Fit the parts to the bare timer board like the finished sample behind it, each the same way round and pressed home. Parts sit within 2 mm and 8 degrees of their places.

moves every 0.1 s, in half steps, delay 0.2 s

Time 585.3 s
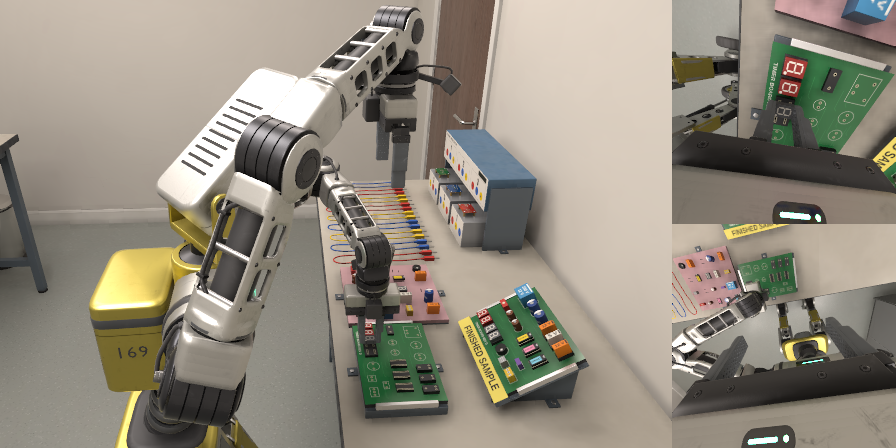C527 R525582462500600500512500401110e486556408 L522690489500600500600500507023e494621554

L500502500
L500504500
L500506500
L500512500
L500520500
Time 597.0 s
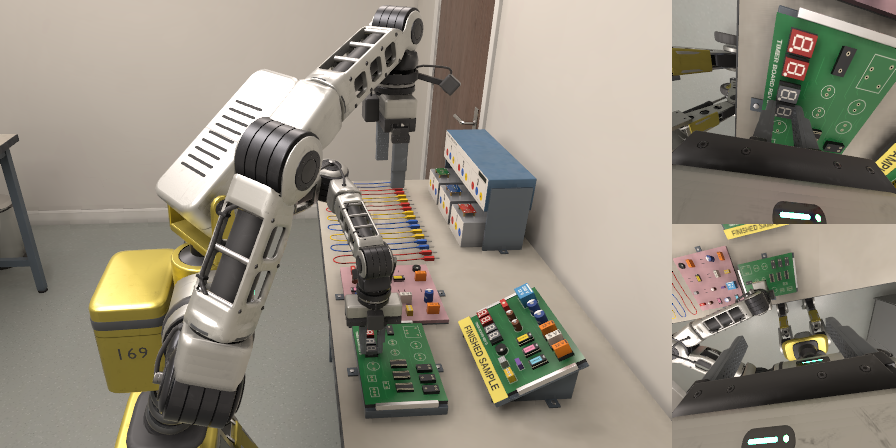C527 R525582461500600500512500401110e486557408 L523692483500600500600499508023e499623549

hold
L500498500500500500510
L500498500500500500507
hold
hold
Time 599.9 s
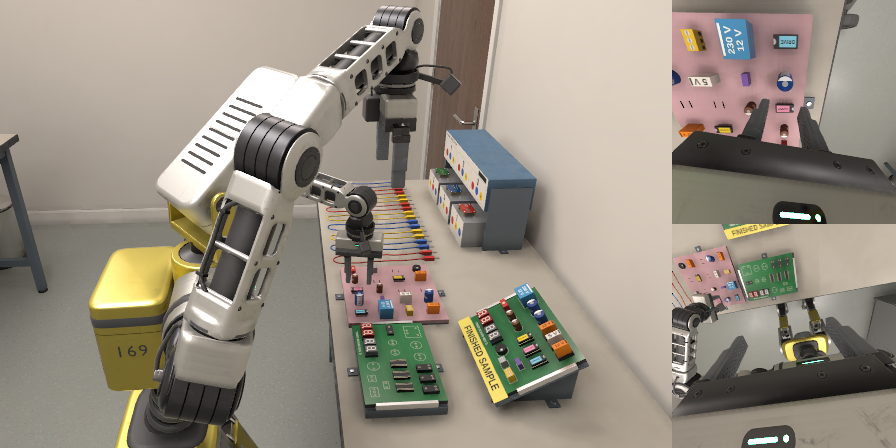C527 R525582462500600500512500401110e486556408 L518688543500600500400500509040e452623570

L500520506500492500500
L499514502
hold
L500502500
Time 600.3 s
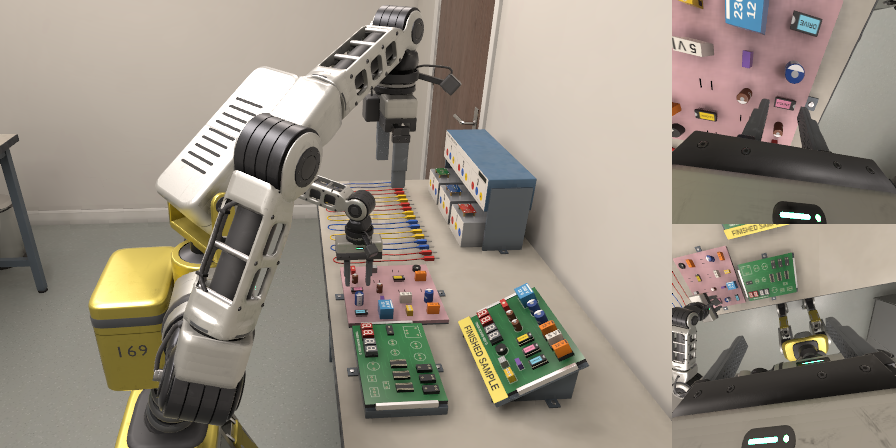C527 R525582462500600500512500401110e486556408 L518692546500600500400500493040e451624570

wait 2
L501508498
L501514498
L500516500
L500514500
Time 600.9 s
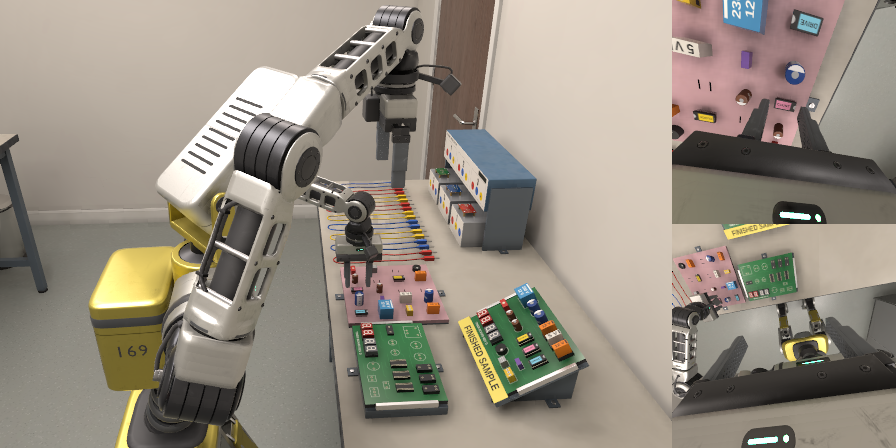C527 R525582462500600500512500401110e486556408 L518693546500600500400500493040e451624570

L500508500
L500504500500500500460
hold
hold
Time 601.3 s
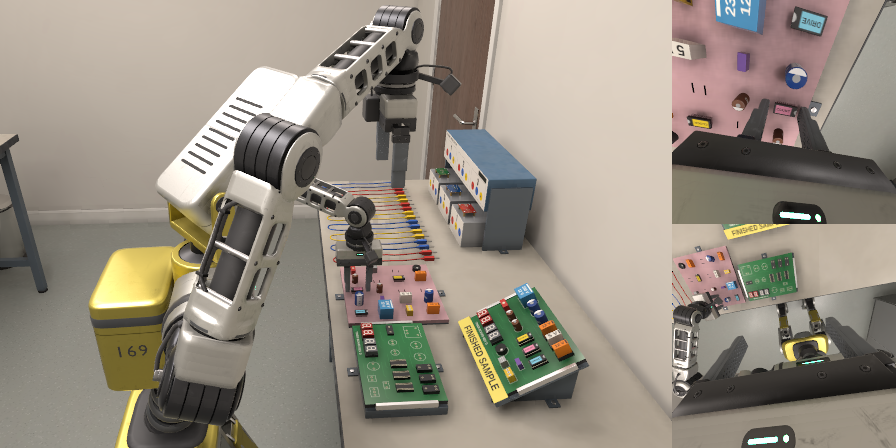C527 R525582462500600500512500401110e486556408 L518696546500600500400500493040e452624570

hold
L500498500
L499484502
L498470499
L502458491500508500500
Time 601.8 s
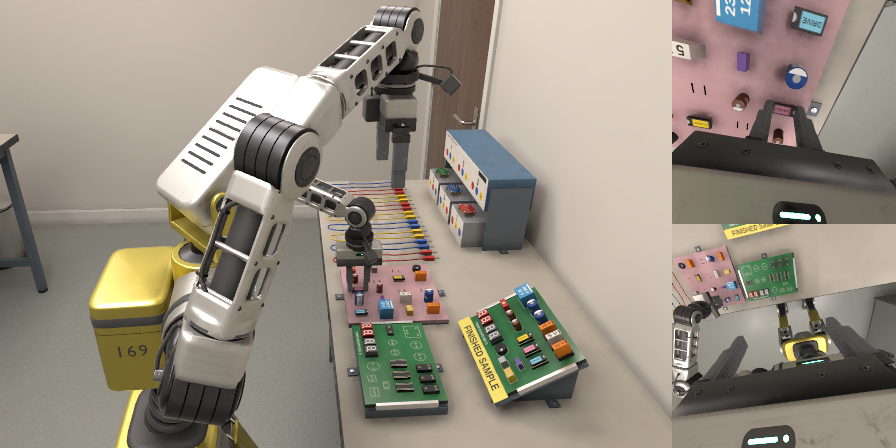C527 R525582462500600500512500401110e486556408 L518696546500600500400500493029e452624570

L506454481500520500500
L510464461500542500500
Re500502500 L514480444500564500500e537490497
L516492432500578500500
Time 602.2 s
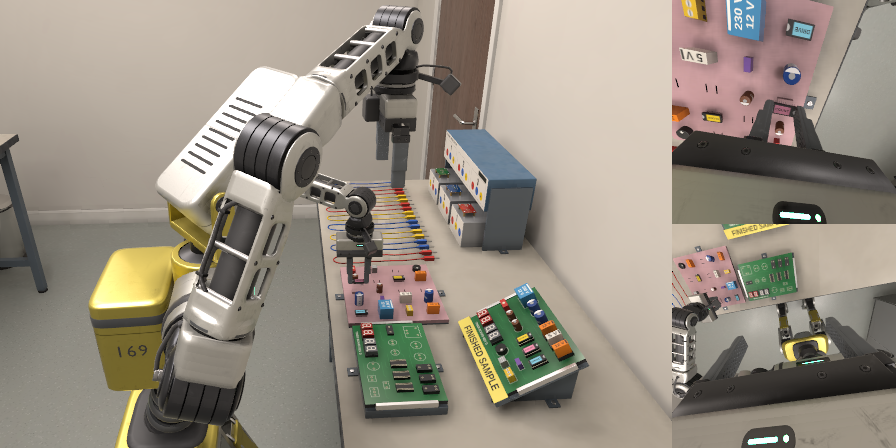C527 R525582462500600500512500401110e486556408 L518688544500600500400500500029e452623570

L518496426500584500500
L518500423500586500500
L520500422500586500500
L518502421500588500500e568490479
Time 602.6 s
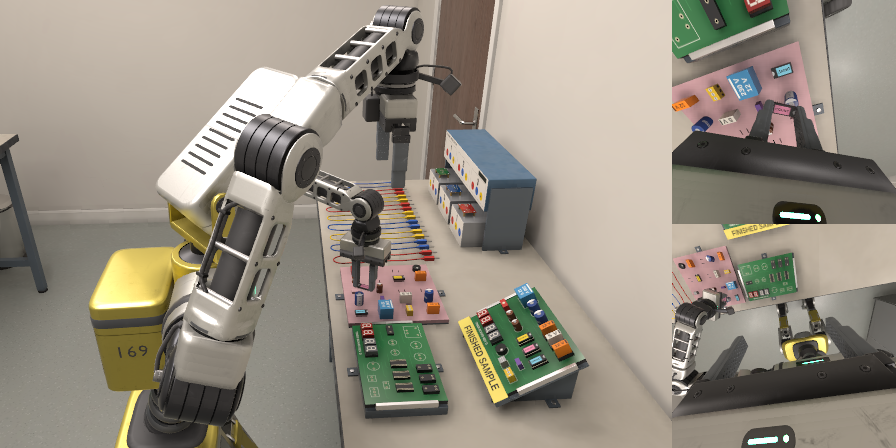C527 R525582462500600500512500401110e486556408 L522685530500600500414500552029e461622569

L518500423500588500500e568486476
L518498423500586500500
L518500423500586500500
L520500422500588500500
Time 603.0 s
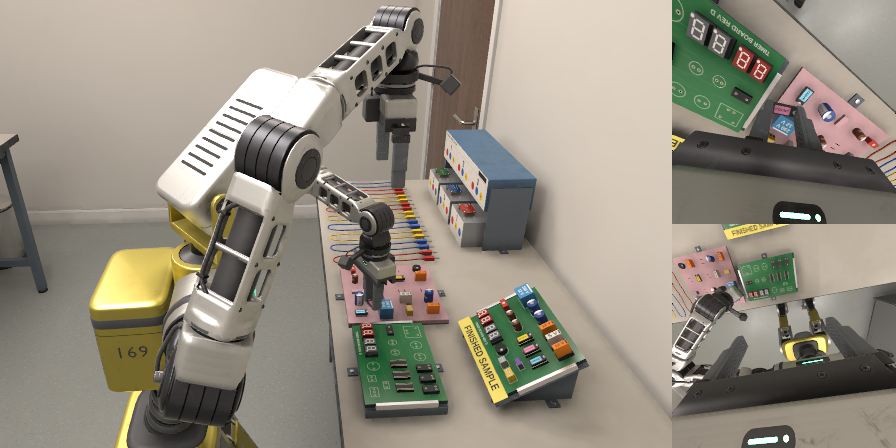C527 R525582462500600500512500401110e486557408 L526685513500600500464500593029e476620564

L520500422500588500500
L518500423499588502500
L518500423497588500500e560492451
L518500423498588499500
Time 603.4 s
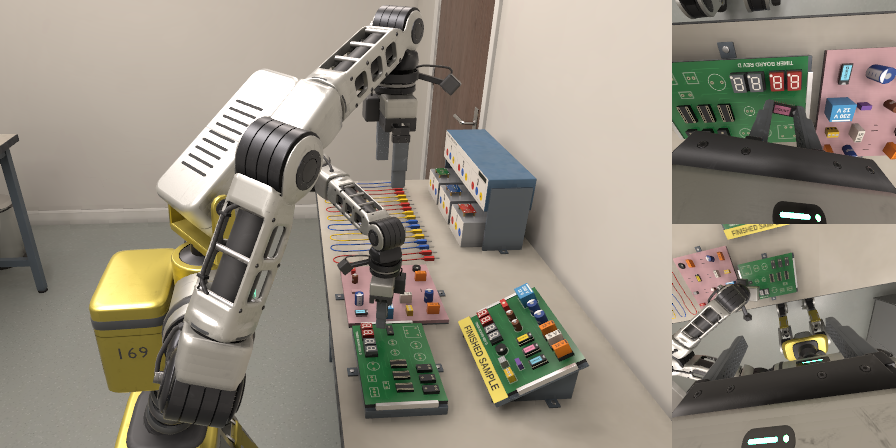C527 R525582462500600500512500401110e486557408 L530685497500600501528499596029e491620556

L518500423500586497500
L518500423500586500500
L518502426500584500500
L515506439500568500500
